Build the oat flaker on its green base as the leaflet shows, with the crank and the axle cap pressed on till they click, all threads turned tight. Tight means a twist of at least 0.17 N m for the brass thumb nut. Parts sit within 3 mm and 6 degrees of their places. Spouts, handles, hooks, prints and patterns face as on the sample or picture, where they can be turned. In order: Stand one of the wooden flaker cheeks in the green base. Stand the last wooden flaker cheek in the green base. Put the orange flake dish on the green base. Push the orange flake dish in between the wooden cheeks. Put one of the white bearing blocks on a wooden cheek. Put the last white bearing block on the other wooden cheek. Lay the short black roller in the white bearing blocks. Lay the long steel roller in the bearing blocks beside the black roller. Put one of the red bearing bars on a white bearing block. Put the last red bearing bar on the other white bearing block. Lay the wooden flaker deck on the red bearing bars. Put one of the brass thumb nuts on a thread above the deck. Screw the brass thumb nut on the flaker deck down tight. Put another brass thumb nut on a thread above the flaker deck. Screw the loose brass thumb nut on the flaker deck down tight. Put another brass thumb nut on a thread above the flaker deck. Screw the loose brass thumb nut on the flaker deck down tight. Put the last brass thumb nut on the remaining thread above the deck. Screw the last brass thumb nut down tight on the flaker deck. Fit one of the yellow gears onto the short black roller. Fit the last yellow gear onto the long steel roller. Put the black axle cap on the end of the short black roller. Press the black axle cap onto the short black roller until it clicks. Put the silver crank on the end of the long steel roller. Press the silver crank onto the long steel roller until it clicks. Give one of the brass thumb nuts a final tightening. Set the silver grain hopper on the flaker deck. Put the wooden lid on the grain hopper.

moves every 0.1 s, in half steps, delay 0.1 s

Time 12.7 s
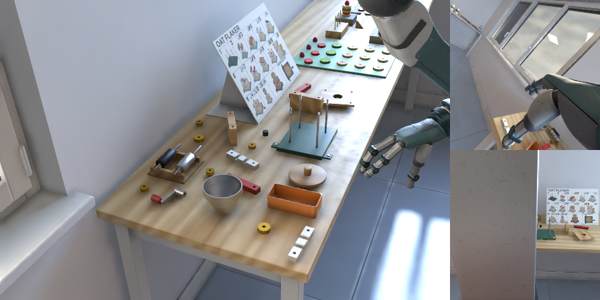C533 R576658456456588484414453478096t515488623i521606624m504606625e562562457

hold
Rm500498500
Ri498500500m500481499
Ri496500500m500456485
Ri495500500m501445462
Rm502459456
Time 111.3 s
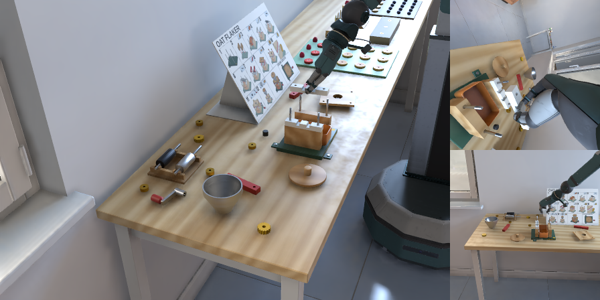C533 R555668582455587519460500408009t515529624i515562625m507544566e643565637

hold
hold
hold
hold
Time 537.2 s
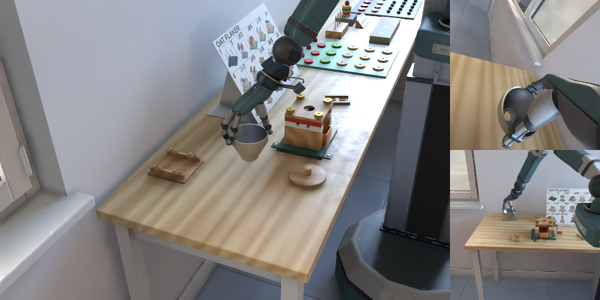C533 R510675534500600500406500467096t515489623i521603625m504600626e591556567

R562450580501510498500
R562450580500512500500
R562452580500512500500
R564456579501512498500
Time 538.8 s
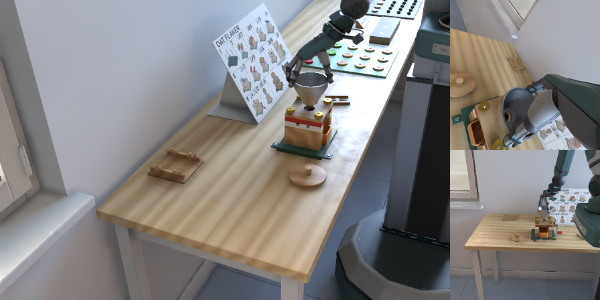C533 R554663581500600500400500495096t514489623i521603625m504600626e617529588

R500520496
R500520496497502501500
R499514497
R500512500
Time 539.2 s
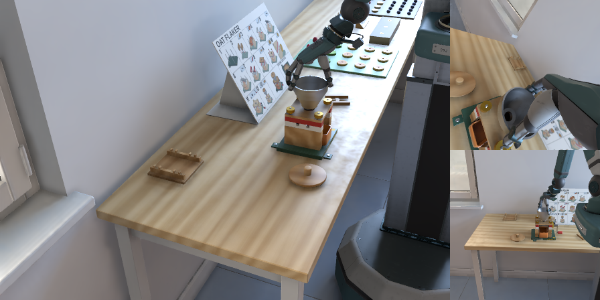C533 R554666580499600499400499496096t514489623i521603625m504600626e614531588

R500510500
hold
hold
R500502500t500510502i499494501m501496500
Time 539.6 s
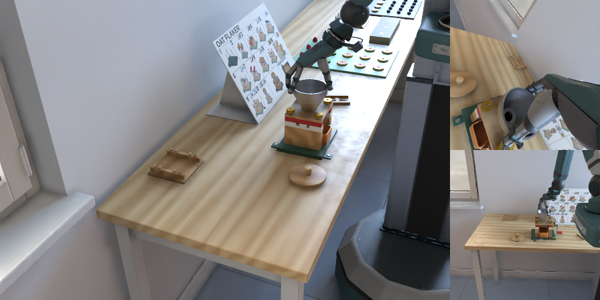C533 R554668580499600498400499496096t514489623i521603625m504600626e612532588

Rt500503501i500498501m500499500
Rt500499500i500501500m500501500
Rt500498499i500503499m500504500
Rt500497499i500506497m500506500
Rt501493496i500511494m500510497
Rt501494497i500507496
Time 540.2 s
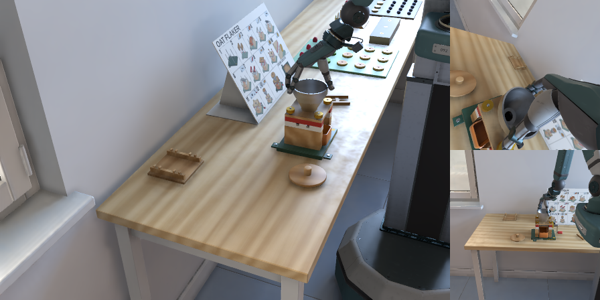C533 R554668580499600498400499496096t514485622i521606624m504603626e612532588

Rt501497499i500502499
Rt500501500
Rt500501501
Rt500502500
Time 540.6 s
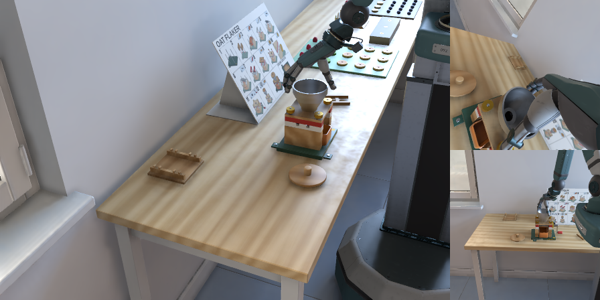C533 R554668580499600498400499496096t515481620i521612621m504611623e612532588

hold
hold
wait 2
R500472496500498500500t500511504i500489504m500488502
R497448486500496500500i500488504
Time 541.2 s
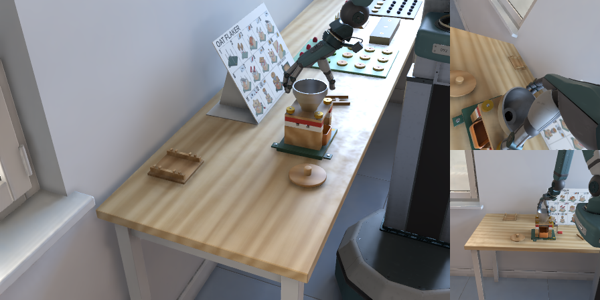C533 R554668580499600498400499496096t515483620i521611621m504611623e612532588

R491448455500486500500t500510503i500490503m500490502
R480464418500478500500t500505501i500490501m500488501
R477496395501474498500t500503500i500487500m500487500
R482526388501472498500t500502500i500488500m500488500
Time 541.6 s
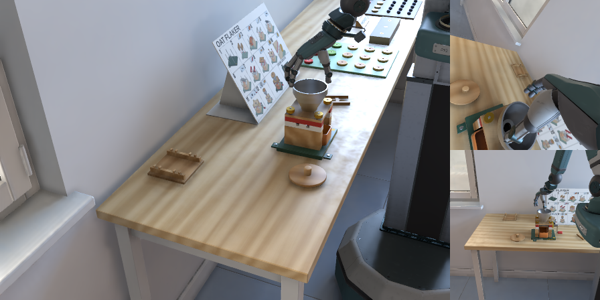C533 R552658571499600499401499487088t515494624i521598625m504597625e620528585

R487552392500474500500t500511500i500488500m500488500
R490570400500476500500t500513500i500487500m500488500
R495588413500480500500t500512500i500488500m500488500
R498598428499484502500t500512500i500495500m500495500
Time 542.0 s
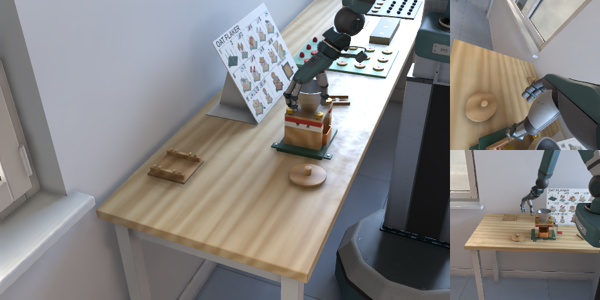C533 R548668549500600500405500468062t515504624i521581625m504580625e610535574

R501604442499488502500t500512500i500496500m500496500
R503604451500490500500t500511500
R504584465500494500500t500501500i500496500m500497500
R503558477499496502500t500502500i500499500m500499500
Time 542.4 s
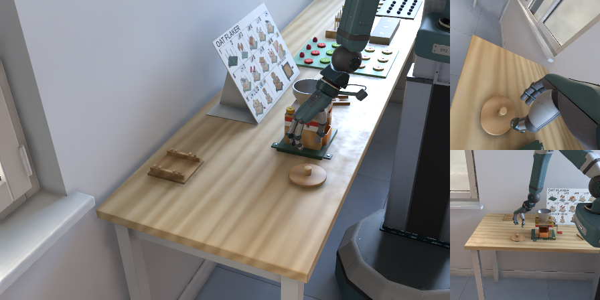C533 R548689536500600501409501459040t515518624i521573625m504573625e596552562

R502528490t500503500i500498500m500499500
R502510496t501509499i500495499m500498500
Rt500502500i500499500m500499500
Ri500502500m500501500
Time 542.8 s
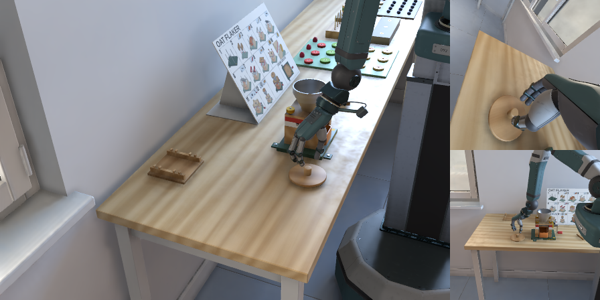C533 R548697534500600500410500457034t515522624i521570625m504571625e592559559

R500502500
R500520500
R499540502
R499544502
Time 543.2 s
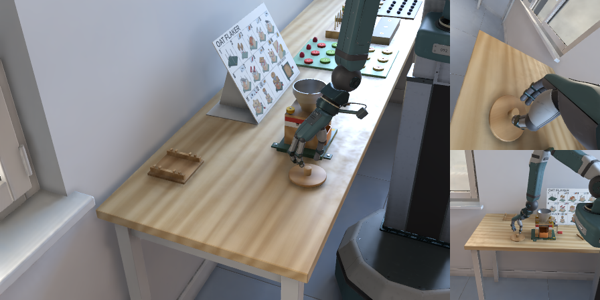C533 R548699533500600500410500457035t515522624i521572625m504572625e592561559

R498532499
R500516500
R500506500
hold
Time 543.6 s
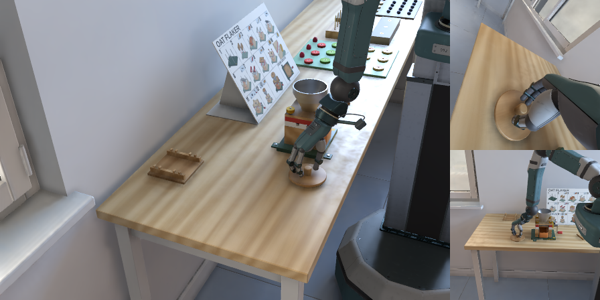C533 R548706534500600500410500457036t515522624i521572625m504572625e589567557

hold
Rt500505500i500496500m500495500
hold
Rt500505500i500496500m500495500
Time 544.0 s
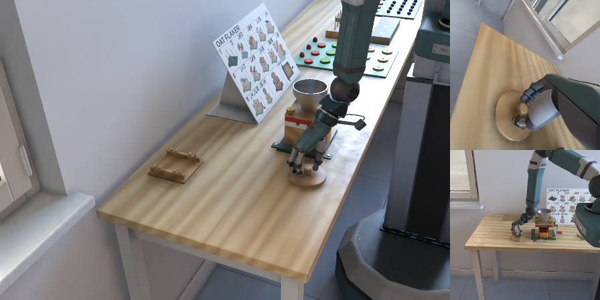C533 R548706534500600500410500457031t515524624i521570625m504570625e588567557

Rt500504500i500496500m500495500
Rt500504500i500496500m500495500
Rt500504500i500496500m500495500
Rt500504500i500496500m500495500
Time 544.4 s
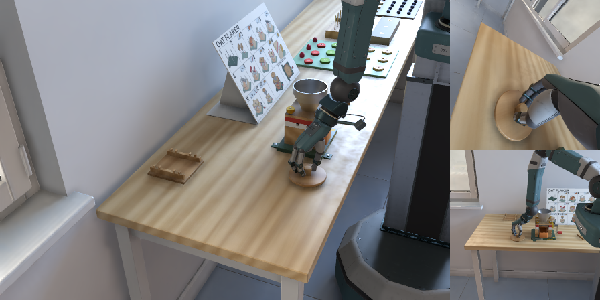C533 R548706534500600500410500457021t515529624i521565625m504564625e589567557

Rt500504500i500496500m500495500
Rt500499500i500496500m500499500
Rt500502500i500499500m500499500
Rt500508498i500497499m500498499
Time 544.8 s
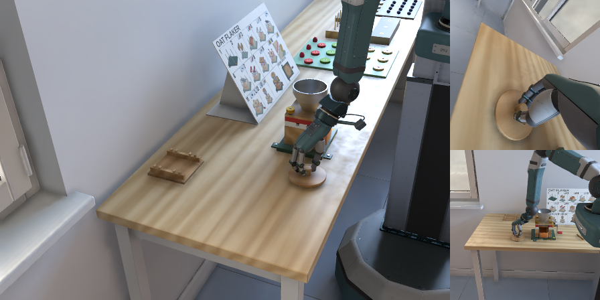C533 R548706534500600500410500457017t515530625i521562626m504561626e589567557

Rt501515496i500494498m500496498
Rt501517495i499491497m500494498
hold
Ri499490497m501493498
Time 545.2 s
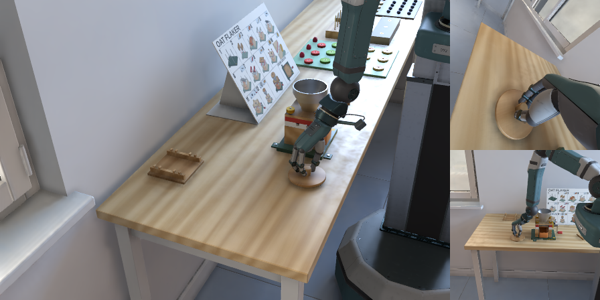C533 R548706534500600500410500457013t515533624i521562625m503560625e589567557

hold
Rt501516495m501494497
R500496500
R502476501
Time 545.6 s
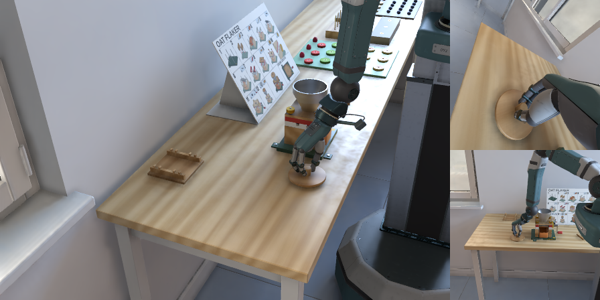C533 R548706534500600500410500457013t515532624i521561625m504560626e589567557

R501450503
R500424511500502500500
R499406519500504500500
R499396523501506498500
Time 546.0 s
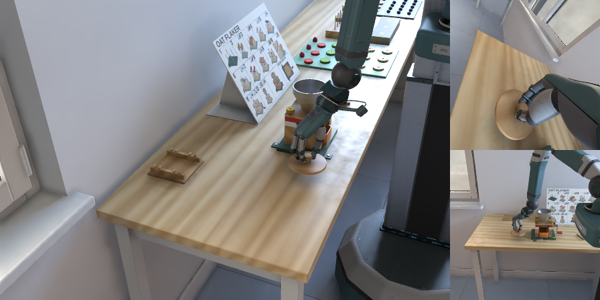C533 R548694535499600500409499458013t515532624i521561625m504560625e593558560

R500396526501506498500
R498398530500506500500
R500400535500508500500
R502404546500510500500
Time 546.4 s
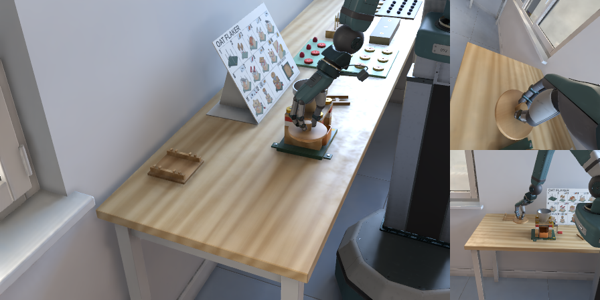C533 R548671541499600500408499462013t515532624i521561625m504560625e605540568

R503412560500512500500
R505426576501516498500
R508440588501520498500
R511456598500522500500
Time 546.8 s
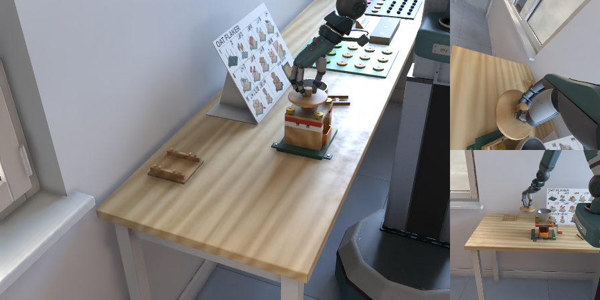C533 R549653555500600500404500472013t515532624i521561625m504560625e620528579

R513472603502524501500
R516498600502524501500
R516522589502522501500
R511536561503514499500
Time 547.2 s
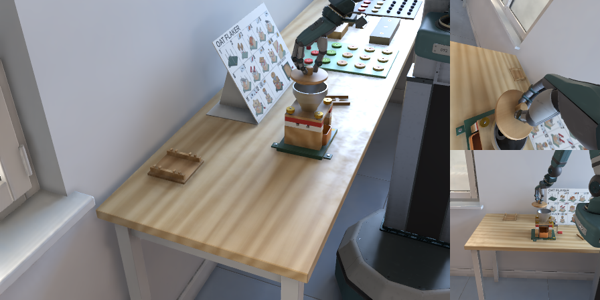C533 R552650575499600500401499489013t515532624i521561625m504560625e629524586

R506538531501506498500
R501524513
R500508506
R501502503500500500500
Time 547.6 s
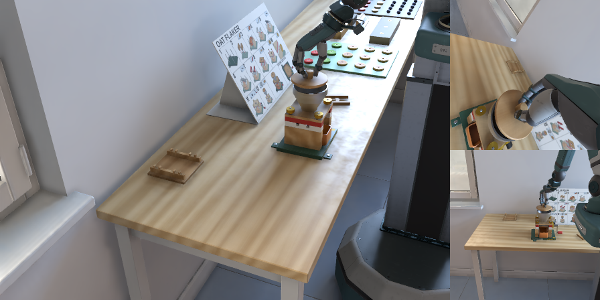C533 R554656580500600500400500494013t515532624i521561625m504560625e624526588

hold
R500502500498502499500
R501508503491514496500
R504514506483526493500
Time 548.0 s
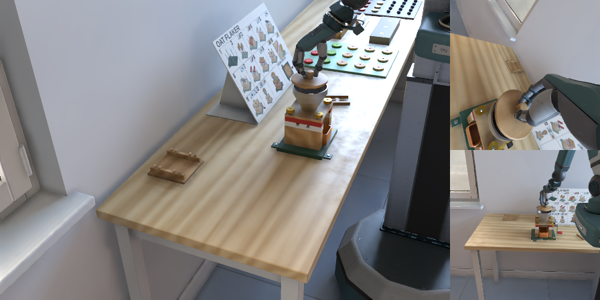C533 R554656581500600499400500496013t515532624i521561625m504560625e624526588

R502516505487522495500
R501516503
R500516500
R500514500
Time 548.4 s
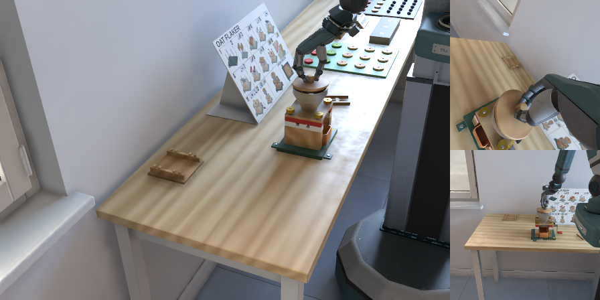C533 R554660581503600491400503508013t515532624i521561625m504560625e621527589

hold
hold
hold
R501502498
R502500496500500500500
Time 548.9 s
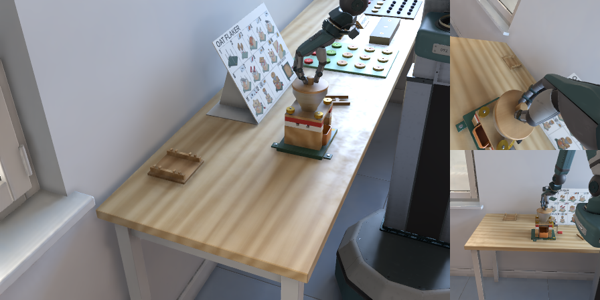C533 R554661581502600491400503508013t515532625i521561625m504559625e619528589

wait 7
R501502498t501508497i500495498m500497499
Rt500501500i500499500m500499500
Rt500498500i500502500m500502500
Rt500496500i500505500m500505500
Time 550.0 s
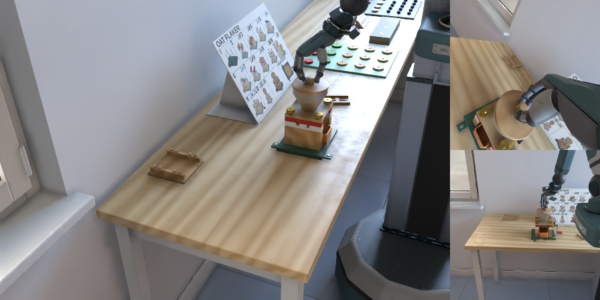C533 R554661581502600491400503507014t515531625i521561625m504560625e619528589

Rt500491500i500511500m500511500
Rt500491500m500511500
Rt500495500i500505500m500507500
Rm500502500
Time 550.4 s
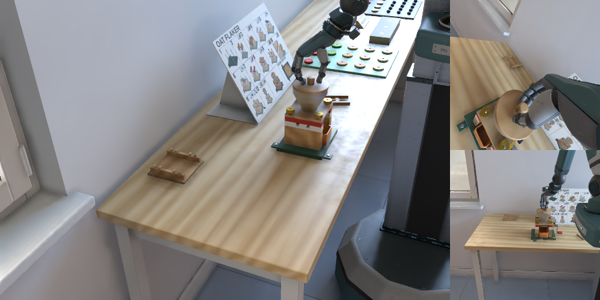C533 R555661580502600491400503507032t515523625i521571625m504570625e619528588

hold
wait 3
R500480500t500489500i500511500m500511500
R500458500t500480500i500520500m500520500
R502436501
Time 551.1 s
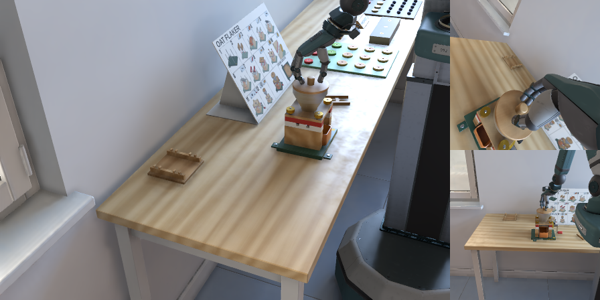C533 R554659580502600491400503507039t515520625i521574625m504574625e621527589

R500424500
R500420500
R500424500
R500440500
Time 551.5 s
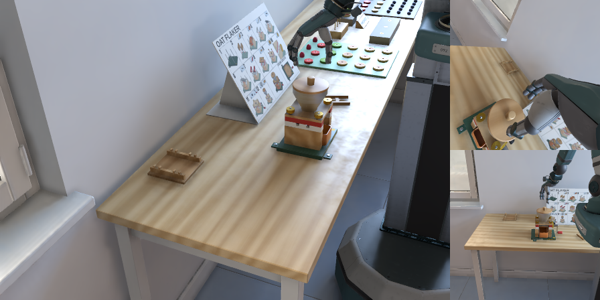C533 R555644581502600491400503507074t515502625i521591625m504591625e636521589

R498458499
R498480499
hold
hold
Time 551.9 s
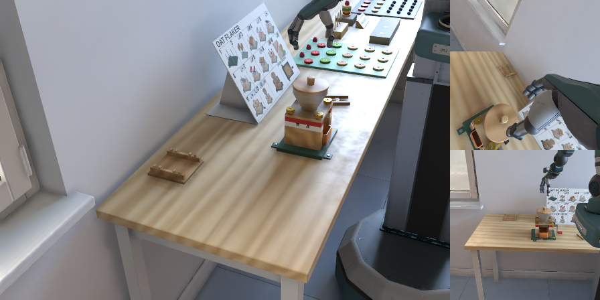C533 R554635581502600491400503507075t515502625i521591625m504591625e645520590

hold
hold
hold
hold
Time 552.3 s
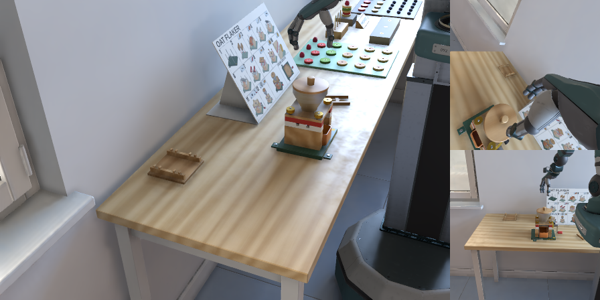C533 R554635581502600491400503507075t515502625i521591625m504591625e645520590

hold
hold
hold
hold
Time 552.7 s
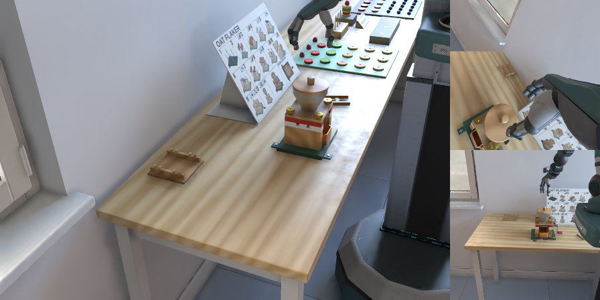C533 R554635581502600491400503507075t515502625i521591625m504591625e645520590

done
